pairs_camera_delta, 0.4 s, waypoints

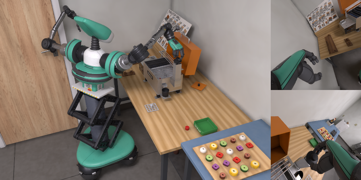R 297 -232 1830, 4 81 58, 65 42 -63, 35, tips 15 22 125, 24 71 125, 7 72 125, -10 41 62, -22 40 57. L -459 -527 2253, 4 82 58, -81 36 -46, 35, tips 15 -22 124, 24 -72 126, 6 -72 125, -10 -41 66, -22 -39 60. Base. Camera 1265, -4 -81 -58

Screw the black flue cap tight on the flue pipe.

R: position x=-1 y=+2 z=-3 rotation rx=-1.7 ry=-39.6 rz=-28.1 grip=-1 thumb thumb_x=+0 thumb_y=+0 thumb_z=+0 index index_x=+0 index_y=+1 index_z=+0 middle middle_x=+0 middle_y=-1 middle_z=+0 ring ring_x=+0 ring_y=+0 ring_z=+4 little little_x=+0 little_y=+0 little_z=+1 | L: position x=+0 y=+0 z=-1 rotation rx=+0.1 ry=+0.0 rz=+0.0 grip=+1 thumb thumb_x=+0 thumb_y=+1 thumb_z=+0 index index_x=+0 index_y=+0 index_z=+0 middle middle_x=+0 middle_y=+0 middle_z=+0 ring ring_x=+0 ring_y=+0 ring_z=-1 little little_x=+0 little_y=+0 little_z=+0 | base forward=+0 left=+0 turn_left=+0.0
